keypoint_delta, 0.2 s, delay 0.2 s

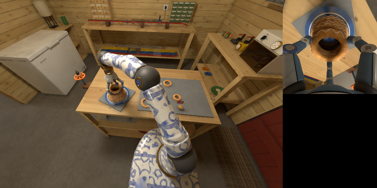R -208 552 484, 0 100 0, -99 0 -11, 100, tips 0 -60 147, 50 29 147, -50 28 147. Base. Head 6 53. Camera 1528, 0 80 60, 100 0 0

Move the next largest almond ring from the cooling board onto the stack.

R500519501486501497515501500t500506500i493496500m507495500 B500500500 E500500
